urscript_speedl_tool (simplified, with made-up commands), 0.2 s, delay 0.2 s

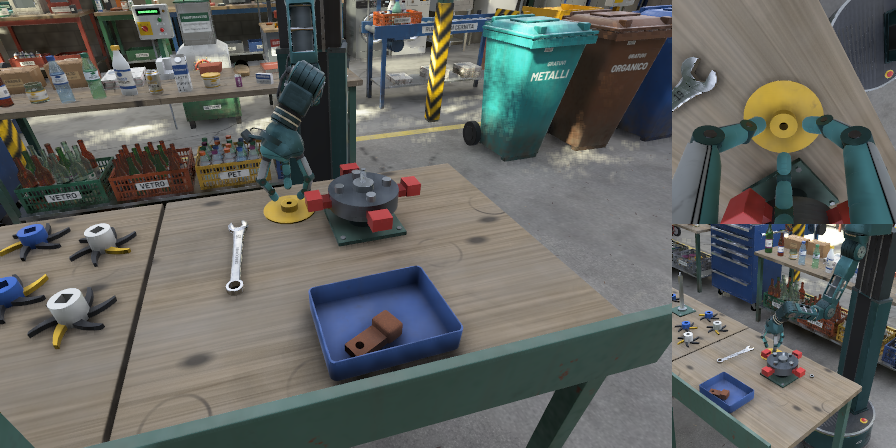R -124 426 764, 0 100 0, 81 0 59, 50, tips 0 -33 153, 29 17 153, -29 17 152. Base. Camera 478, -2 57 82, 100 3 0

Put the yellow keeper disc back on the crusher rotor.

speedl(in_tool([-0.002, 0.000, 0.049, 0.00, 0.00, 0.00]), a=5)
rq_move(169)
set_thumb([0.000, 0.000, 0.000])
set_index([0.000, 0.000, 0.000])
set_middle([0.000, 0.000, 0.000])
set_base([0.000, 0.000, 0.00])
